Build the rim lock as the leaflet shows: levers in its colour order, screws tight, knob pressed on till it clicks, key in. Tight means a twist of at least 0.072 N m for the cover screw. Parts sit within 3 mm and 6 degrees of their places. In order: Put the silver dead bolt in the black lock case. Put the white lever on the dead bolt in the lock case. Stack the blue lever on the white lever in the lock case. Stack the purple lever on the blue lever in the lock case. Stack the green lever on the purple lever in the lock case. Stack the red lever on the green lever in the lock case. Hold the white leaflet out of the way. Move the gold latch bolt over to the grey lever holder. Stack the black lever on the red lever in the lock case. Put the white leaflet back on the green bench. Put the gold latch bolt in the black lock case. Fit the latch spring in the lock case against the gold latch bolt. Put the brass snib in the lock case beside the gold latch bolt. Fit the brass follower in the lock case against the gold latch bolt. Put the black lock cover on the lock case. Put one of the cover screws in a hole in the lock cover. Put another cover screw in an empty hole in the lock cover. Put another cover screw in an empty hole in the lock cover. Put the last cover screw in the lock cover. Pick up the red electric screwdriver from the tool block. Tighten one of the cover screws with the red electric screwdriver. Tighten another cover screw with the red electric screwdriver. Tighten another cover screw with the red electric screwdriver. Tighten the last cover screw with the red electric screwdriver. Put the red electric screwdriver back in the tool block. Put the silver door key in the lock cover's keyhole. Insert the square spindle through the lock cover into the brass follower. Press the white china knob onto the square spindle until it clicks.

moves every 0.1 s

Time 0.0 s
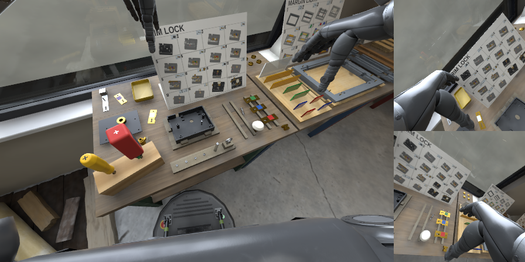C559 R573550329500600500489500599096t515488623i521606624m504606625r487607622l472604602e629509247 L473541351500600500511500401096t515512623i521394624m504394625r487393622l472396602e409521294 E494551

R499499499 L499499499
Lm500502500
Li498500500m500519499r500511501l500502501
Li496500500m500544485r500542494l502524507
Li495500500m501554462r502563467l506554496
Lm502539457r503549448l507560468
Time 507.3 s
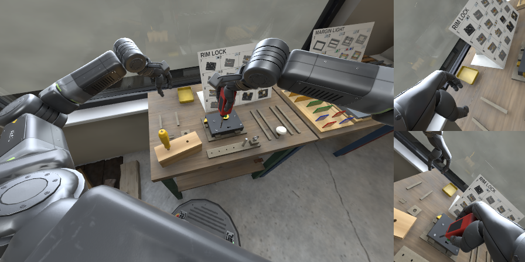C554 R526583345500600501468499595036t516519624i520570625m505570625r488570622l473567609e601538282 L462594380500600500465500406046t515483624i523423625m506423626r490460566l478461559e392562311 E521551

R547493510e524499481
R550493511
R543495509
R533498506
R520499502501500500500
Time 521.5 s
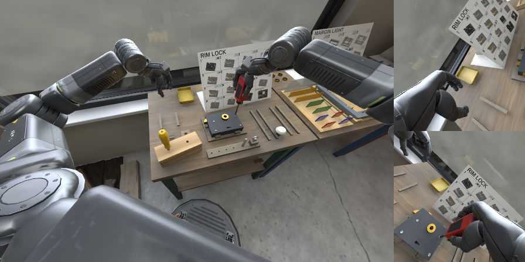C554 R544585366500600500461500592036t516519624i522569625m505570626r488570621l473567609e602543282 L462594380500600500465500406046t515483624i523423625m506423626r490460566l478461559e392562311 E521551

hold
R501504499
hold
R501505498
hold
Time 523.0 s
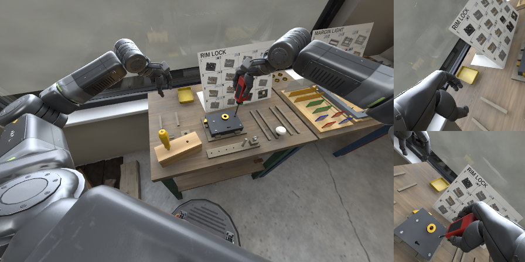C554 R544585366500600500462500592036t516519624i522569625m505570626r488570621l473567609e602543282 L462594380500600500465500406046t515483624i523423625m506423626r490460566l478461559e392562311 E521551

R501503500499501500500
R501502500
R501502499
hold
hold
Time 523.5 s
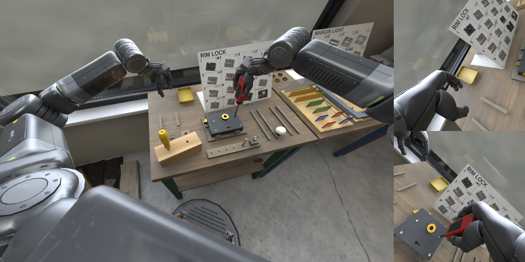C554 R544585366500600500463500593036t516519624i522569625m505570626r488570621l473567609e602543282 L462594380500600500465500406046t515483624i523423625m506423626r490460566l478461559e392562311 E521551

hold
hold
hold
R501502499500501500500
hold
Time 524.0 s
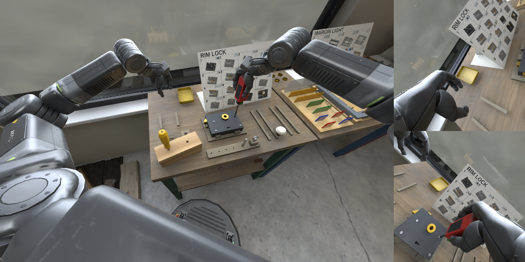C554 R544586366500600500463500593036t516519624i522569625m505570626r488570621l473567609e602543282 L462594380500600500465500406046t515483624i523423625m506423626r490460566l478461559e392562311 E521551

hold
hold
Rt503541485i498477492m500488496
hold
hold
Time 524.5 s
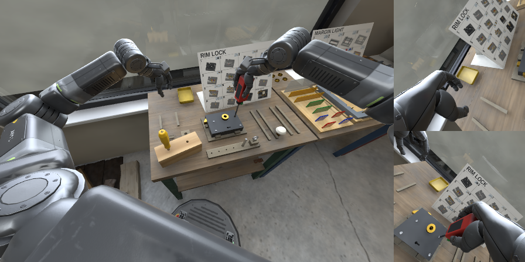C554 R544586366500600500463500593036t516519624i520569625m505570625r488570621l473567609e602543282 L462594380500600500465500406046t515483624i523423625m506423626r490460566l478461559e392562311 E521551

hold
R501502498
R501502498500501500500
hold
hold
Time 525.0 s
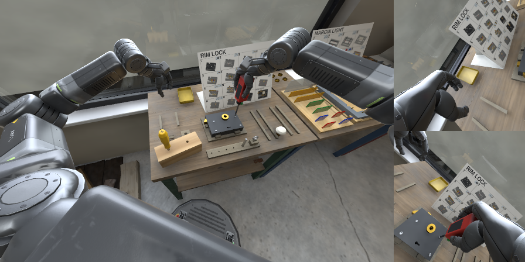C554 R544586366500600500464500593036t516519624i519569625m505569625r488570621l473567609e602543282 L462594380500600500465500406046t515483624i523423625m506423626r490460566l478461559e392562311 E521551

hold
hold
hold
hold
hold
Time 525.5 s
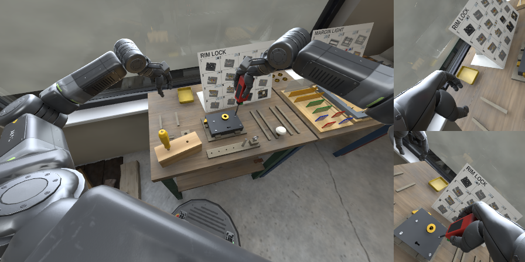C554 R544586366500600500464500593036t516519624i519569625m505569625r488569621l473567609e602543282 L462594380500600500465500406046t515483624i523423625m506423626r490460566l478461559e392562311 E521551

R501502499500501500500
hold
hold
R500502498
Rt501541485
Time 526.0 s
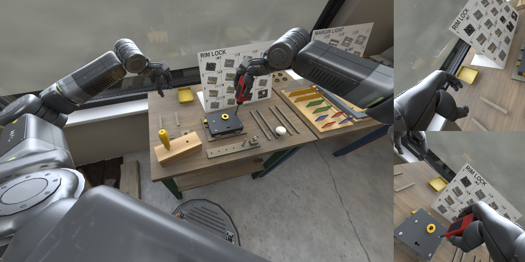C554 R544586366500600500465500594036t516519624i519569625m505569625r488569621l473567609e602543282 L462594380500600500465500406046t515483624i523423625m506423626r490460566l478461559e392562311 E521551

hold
hold
hold
R501502498
R501502499500501500500
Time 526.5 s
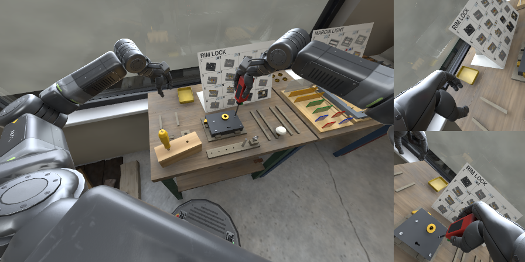C554 R544586366500600500465500594036t515519624i519569625m505570625r488570622l473567609e602543282 L462594380500600500465500406046t515483624i523423625m506423626r490460566l478461559e392562311 E521551

hold
hold
hold
hold
R501498499
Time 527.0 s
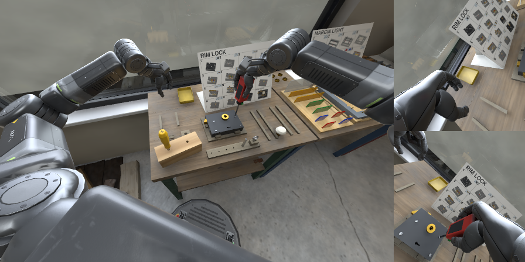C554 R544586366500600500465500594036t511518624i520568625m505570626r488572622l473567609e602543282 L462594380500600500465500406046t515483624i523423625m506423626r490460566l478461559e392562311 E521551

Rt508542485i501479493m500488495r500493498
hold
R501498500t515544485i500483494
hold
R500498500500499500500t517544485r499491498
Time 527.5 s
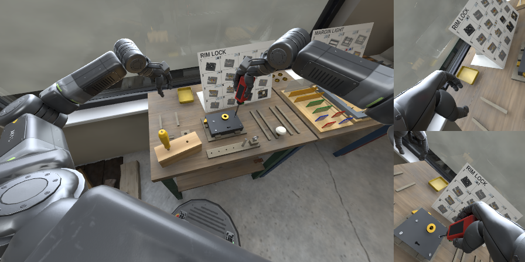C554 R544586366500600500465500593036t508518624i522566625m505570625r489574622l473567609e602543282 L462594380500600500465500406046t515483624i523423625m506423626r490460566l478461559e392562311 E521551

R500498499500489500500
R500498496501480500500i498480493
R500498496501478500500
R500498497501482500500t505541484i499477492r500495499
R501498499500489501500
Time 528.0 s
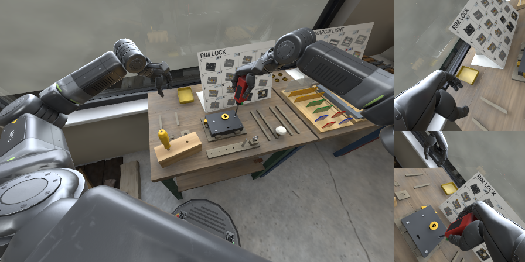C554 R544586365500600500439500579035t521520625i520571625m504569625r487568621l473567609e602547282 L462594380500600500465500406046t515483624i523423625m506423626r490460566l478461559e392562311 E521551

R502497499t499540485i500475491m500488496r500496499
R501496499
R500495497501501500500
R500494497t497539485
R501494498
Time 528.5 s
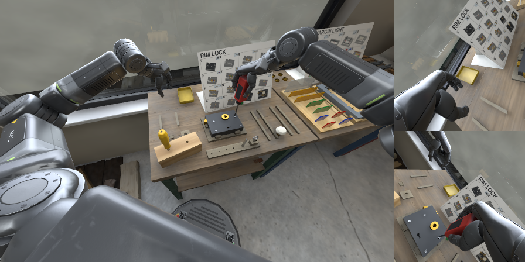C554 R544585365500600500437500577035t521520625i519571625m503569625r487567621l473567609e602547282 L462594380500600500465500406046t515483624i523423625m506423626r490460566l478461559e392562311 E521551

hold
Rt497540485
hold
hold
R497492498
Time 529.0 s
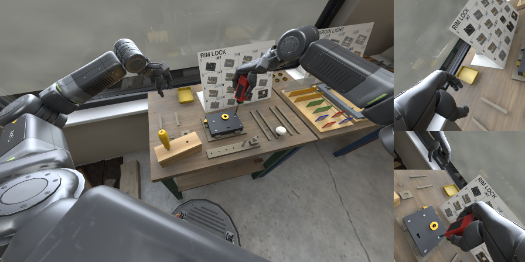C554 R544584365500600500437500577035t518520625i519571625m503570625r487568621l473567609e602547282 L462594380500600500465500406046t515483624i523423625m506423626r490460566l478461559e392562311 E521551

R494486497t497540485
R486479494
R479475492e491483505
R470476490e488481506
R463482488500501499500
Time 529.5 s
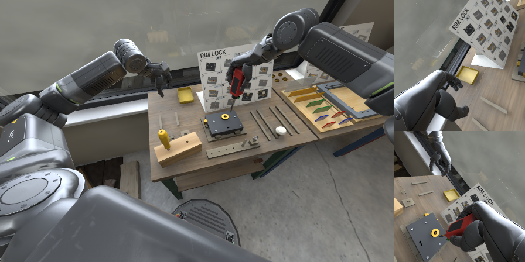C554 R535575363500600500437500577036t516520625i519570625m503570625r487569621l473567609e598540284 L462594380500600500465500406046t515483624i523423625m506423626r490460566l478461559e392562311 E521551

R459497487
R461509488
R470517490
R480517493t498540485i501476492r501495499
R490512495
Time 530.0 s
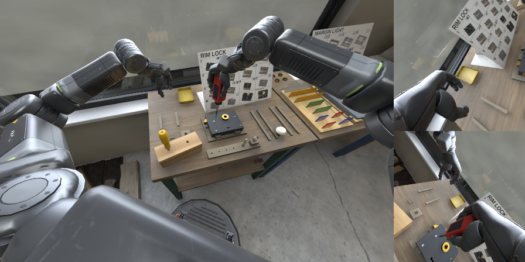C554 R518580358501600500437501578036t515520625i519570625m503570625r487570621l473567609e592541288 L462595380500600500465500406046t515483624i523423625m506423626r490460566l478461559e392562311 E521551

R495506497
R499502498
hold
hold
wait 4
R501498498
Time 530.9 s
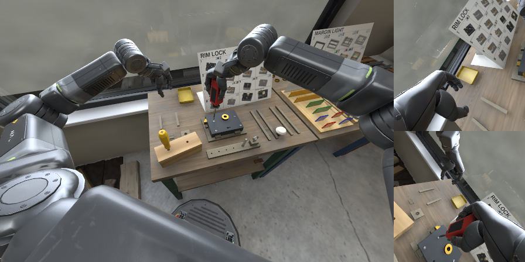C554 R516583357500600500437501578036t513519624i520570625m504570625r487571622l473567609e591542288 L462594380500600500465500406046t515483624i523423625m506423626r490460566l478461559e392562311 E521551

R500499496501500499500
R501500496t502540485r501493498
R500502497501500499500
R501503498
R500504498
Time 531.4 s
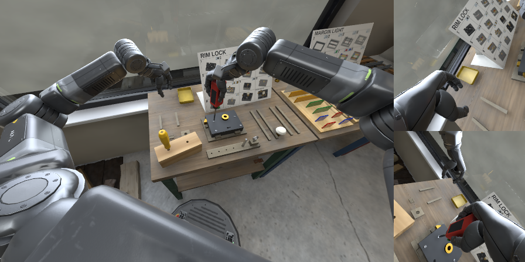C554 R516584357502600501437501578036t513519624i520570625m504570625r488571622l473567609e592542288 L462594380500600500465500406046t515483624i523423625m506423626r490460566l478461559e392562311 E521551

R501503499
R500502499
R500502498
R501498498
hold
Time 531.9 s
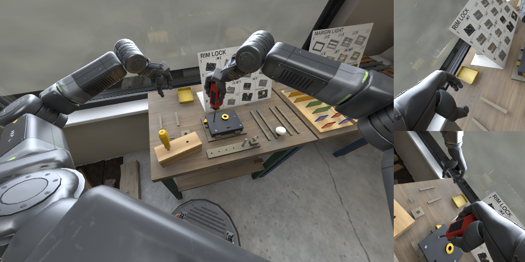C554 R516585357502600501437501578036t513519624i520569625m504570625r488571622l473567609e592543288 L462594380500600500465500406046t515483624i523423625m506423626r490460566l478461559e392562311 E521551

hold
R500498499t503541485i500477492
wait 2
R501499498
R501501498
R501502498501501500500
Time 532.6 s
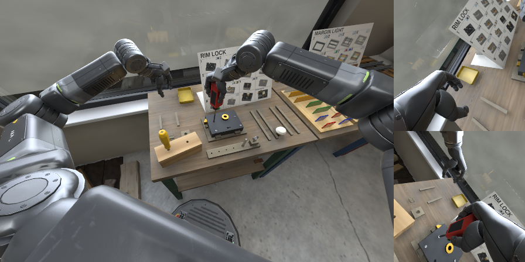C554 R516585357502600501437500578036t514519624i520569625m504570625r488570622l473567609e592543288 L462594380500600500465500406046t515483624i523423625m506423626r490460566l478461559e392562311 E521551

R501503498
hold
R501504499
hold
hold
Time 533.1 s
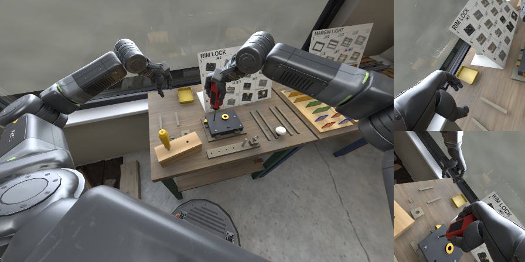C554 R516585357502600502438500578036t514519624i520569625m504570625r488570621l473567609e592543288 L462595380500600500465500406046t515483624i523423625m506423626r490460566l478461559e392562311 E521551

hold
hold
R501504499t504541485r500494499
hold
R501504498500501500500
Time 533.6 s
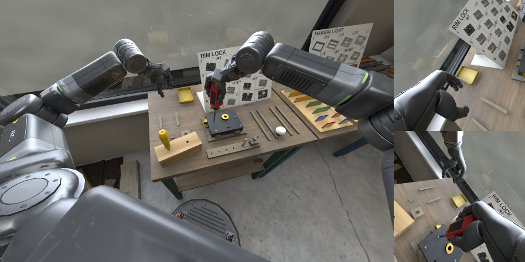C554 R516585357502600502438500578036t515519624i520569625m504570625r487570622l473567609e592543288 L462595380500600500465500406046t515483624i523423625m506423626r490460566l478461559e392562311 E521551

hold
hold
R502504499
hold
hold
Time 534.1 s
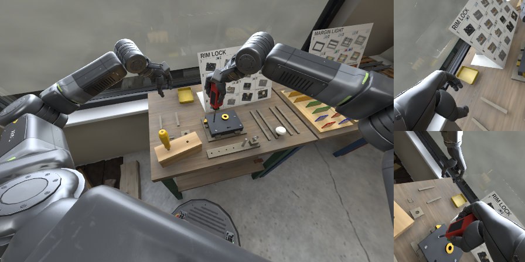C554 R516586357502600502439500579036t515519624i520569625m504570625r487570622l473567609e592543288 L462594380500600500465500406046t515483624i523423625m506423626r490460566l478461559e392562311 E521551

hold
hold
R501504500499501500500
hold
R501504499
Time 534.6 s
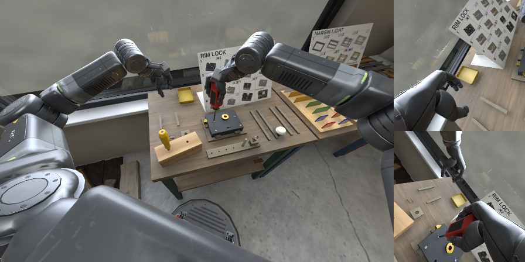C554 R516586357502600501439500579036t515519624i520569625m504570625r487570622l473567609e592543288 L462594380500600500465500406046t515483624i523423625m506423626r490460566l478461559e392562311 E521551

hold
hold
hold
R501503498
hold
